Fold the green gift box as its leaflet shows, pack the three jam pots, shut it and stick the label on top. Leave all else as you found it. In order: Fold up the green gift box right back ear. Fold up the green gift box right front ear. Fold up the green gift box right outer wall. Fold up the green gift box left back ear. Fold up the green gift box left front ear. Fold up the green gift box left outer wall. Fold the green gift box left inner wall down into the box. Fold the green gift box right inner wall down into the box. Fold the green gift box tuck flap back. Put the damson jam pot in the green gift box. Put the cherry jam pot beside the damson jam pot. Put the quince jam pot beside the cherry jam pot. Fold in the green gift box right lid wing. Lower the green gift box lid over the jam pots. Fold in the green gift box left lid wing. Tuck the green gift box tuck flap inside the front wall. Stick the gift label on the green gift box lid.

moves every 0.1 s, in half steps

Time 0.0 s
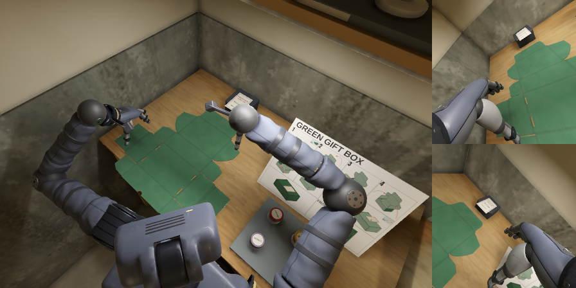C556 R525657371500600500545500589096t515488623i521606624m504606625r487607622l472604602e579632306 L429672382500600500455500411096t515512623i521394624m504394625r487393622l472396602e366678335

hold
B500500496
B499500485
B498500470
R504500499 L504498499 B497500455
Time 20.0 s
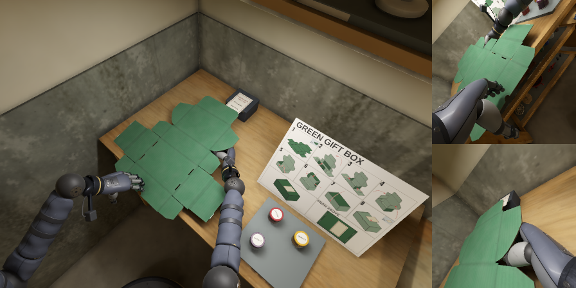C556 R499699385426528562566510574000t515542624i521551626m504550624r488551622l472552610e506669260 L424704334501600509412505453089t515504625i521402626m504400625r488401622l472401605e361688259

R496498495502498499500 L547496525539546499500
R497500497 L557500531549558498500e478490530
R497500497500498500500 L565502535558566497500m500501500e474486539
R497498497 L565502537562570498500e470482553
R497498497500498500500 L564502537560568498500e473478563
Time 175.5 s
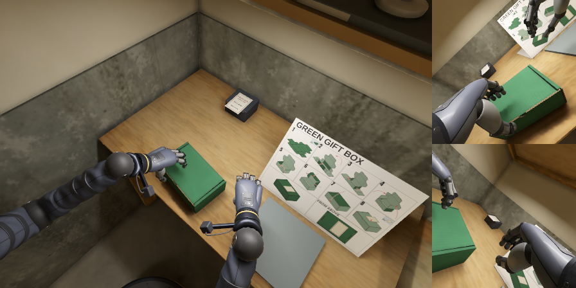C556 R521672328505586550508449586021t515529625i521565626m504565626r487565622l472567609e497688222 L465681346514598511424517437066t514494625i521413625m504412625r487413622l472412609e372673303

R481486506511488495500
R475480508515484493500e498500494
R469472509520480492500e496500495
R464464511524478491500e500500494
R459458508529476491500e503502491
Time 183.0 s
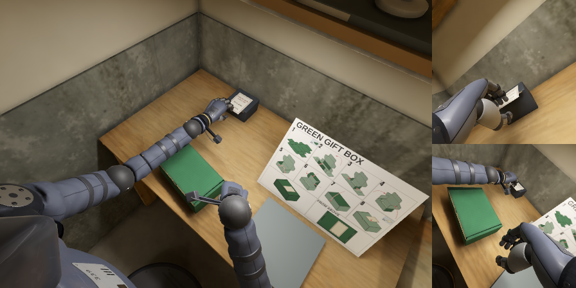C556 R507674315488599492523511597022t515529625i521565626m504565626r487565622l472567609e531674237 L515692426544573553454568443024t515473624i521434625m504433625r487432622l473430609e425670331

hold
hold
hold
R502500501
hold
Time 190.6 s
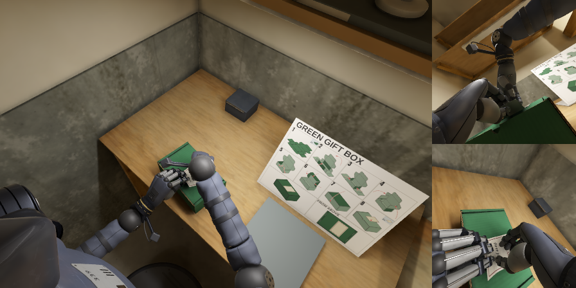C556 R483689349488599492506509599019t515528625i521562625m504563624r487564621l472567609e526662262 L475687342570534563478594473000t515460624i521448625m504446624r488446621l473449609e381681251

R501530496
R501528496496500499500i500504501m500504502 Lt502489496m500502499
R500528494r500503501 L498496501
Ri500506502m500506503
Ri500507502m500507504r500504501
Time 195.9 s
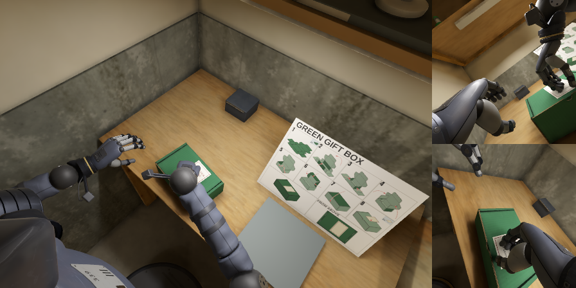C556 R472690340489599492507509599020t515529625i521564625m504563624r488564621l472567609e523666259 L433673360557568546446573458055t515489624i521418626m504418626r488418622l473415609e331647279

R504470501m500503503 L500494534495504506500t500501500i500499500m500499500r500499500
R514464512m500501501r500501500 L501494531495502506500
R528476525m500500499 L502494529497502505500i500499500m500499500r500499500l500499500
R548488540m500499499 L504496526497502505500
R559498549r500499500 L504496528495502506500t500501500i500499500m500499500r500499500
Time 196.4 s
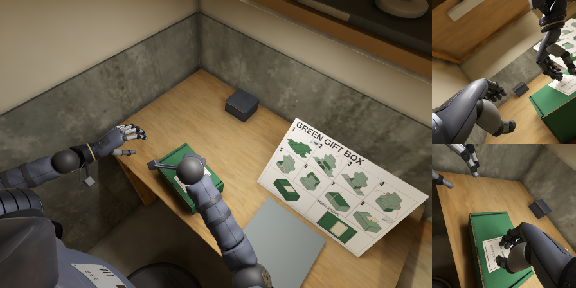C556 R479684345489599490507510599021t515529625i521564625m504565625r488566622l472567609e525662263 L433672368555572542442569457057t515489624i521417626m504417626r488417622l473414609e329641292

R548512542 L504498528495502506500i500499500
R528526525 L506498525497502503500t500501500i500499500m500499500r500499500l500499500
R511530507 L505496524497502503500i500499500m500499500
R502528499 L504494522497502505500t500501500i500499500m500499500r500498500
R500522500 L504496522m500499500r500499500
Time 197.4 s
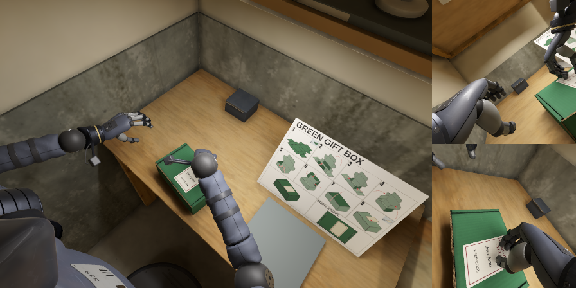C556 R486689352489599492507509599019t515529625i521563625m504562624r488564621l472567609e525661263 L435670379551578536436563456062t515492624i521415626m504415625r488414622l473412609e329631310

Rm500505503r500503501
Ri499502501
Rm500506504r500503501
Ri499503501r500503501
Rm500507504r500503501 L500500500
L499500498
Ri500503500m500508504
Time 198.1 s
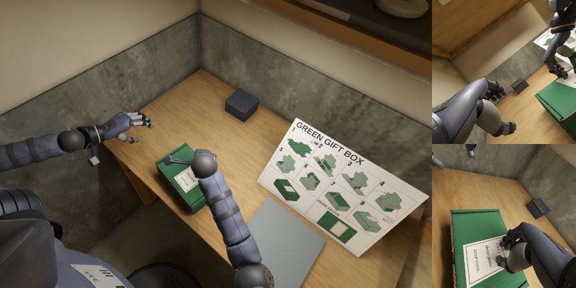C556 R486689352489599492507508599020t515529625i520564626m504563624r488565622l472567609e525661263 L435670379551578536436562456062t515492624i521415626m504415625r488414622l473412609e329631310

L501502502
Ri501503500m500509504
hold
R501510498
R501484498m499510505r499503501
R499458498t500499500m499511504r499503500l500501500
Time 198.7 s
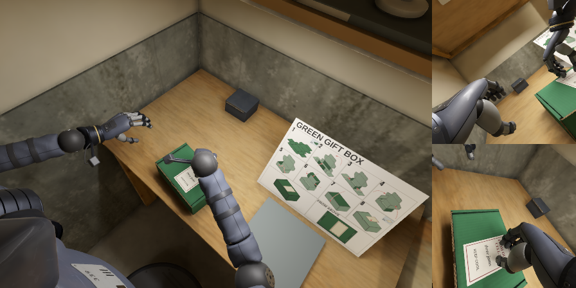C556 R486688351489599491507510599024t515529625i521567625m504568627r487567622l472567609e526661263 L435670379551578536436562456062t515492624i521415626m504415625r488414622l473412609e329631310

R499446498i500499500m500504500r500500499
R500452492500502500500t500496500i500502500m500498497r500501499l500504500
R504466480503504497500m500496497
R509476468505508496500t500495500i500504500m500500498r500504500l500505500
R514482456509512495500e525510472
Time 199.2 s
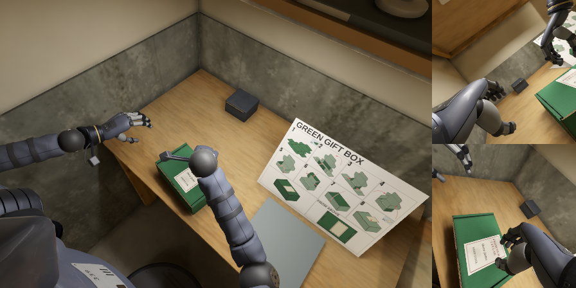C556 R487676346490599494512507599032t515524625i521570626m504571625r487571621l472573609e528659263 L435670379551578536436562456062t515492624i521415626m504415625r488414622l473412609e329631310

R515482445510514493500t500495500i500504500m500504500r500505500l500504500
R516486435512516492500i500504500l500504500
R516488428514518492500t501496500i500504500m500504500r500504500l500504500
R519488423514520492500t501496500i500504500m500504500r500504500l500504500
R520488423514520490500t500496500i500504500m500504500r500504500l500504500
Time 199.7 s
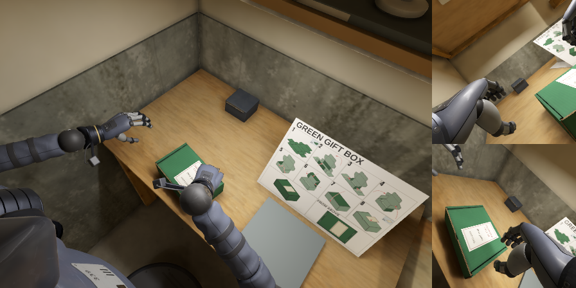C556 R492672328499600509529492595044t515518625i521576626m504576625r487577621l472579609e535665251 L435670379551578536436562456062t515492624i521415626m504415625r488414622l473412609e329631310

R520492423514520490500t500495500i500504500m500504500r500504500l500504500
R519494425514520490500t500496500i500504500m500504500r500504500l500504500
R516494430514518490500t500495500i500505500m500504500r500505500l500504500
R515494439512516492500t500496500m500504500l500504500e514508462
R513494448508514493500t500495500i500505500m500505500r500504500l501504500e512504471
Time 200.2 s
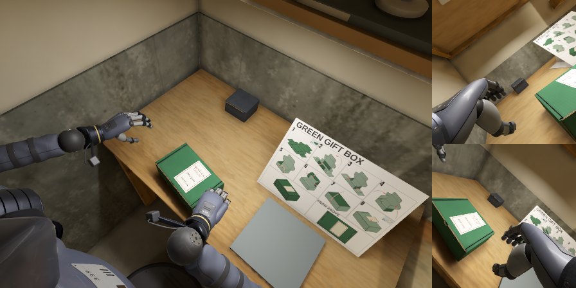C556 R497670309510597522543476587057t515511625i521583626m504583625r487583621l472586609e539669238 L435670379551578536436562456062t515492624i521415626m504415625r488414622l473412609e329631310

R511496461506512494500e506504479 L500500500
R506498479
hold
hold
hold
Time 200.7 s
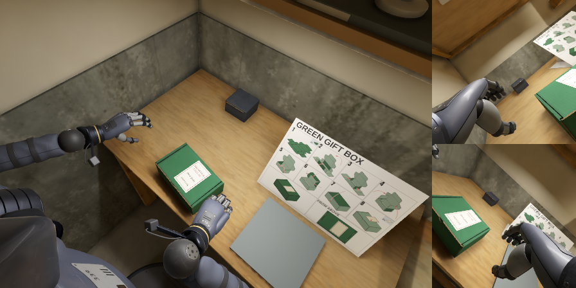C556 R498669306513596523546474585062t515508625i521586626m503586625r487585621l473588609e540669235 L435670379551578536436562456062t515492624i521415626m504415625r488414622l473412609e329631310

hold
hold
hold
hold
hold
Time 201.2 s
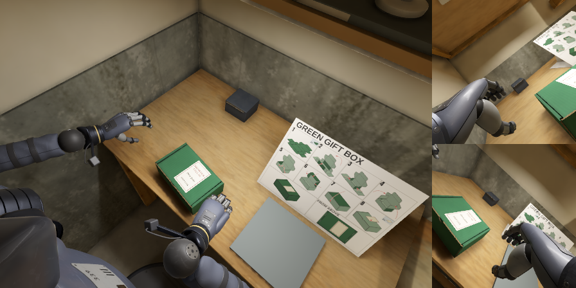C556 R498669306513596523546474585063t515508625i521586626m503586625r487585621l473588609e540669235 L435670379551578536436562456062t515492624i521415626m504415625r488414622l473412609e329631310

hold
hold
hold
hold
hold
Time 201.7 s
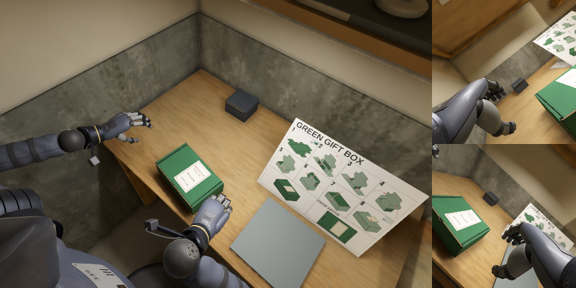C556 R498669306513596523546474585063t515508625i521586626m503586625r487585621l473588609e540669235 L435670379551578536436562456062t515492624i521415626m504415625r488414622l473412609e329631310

done
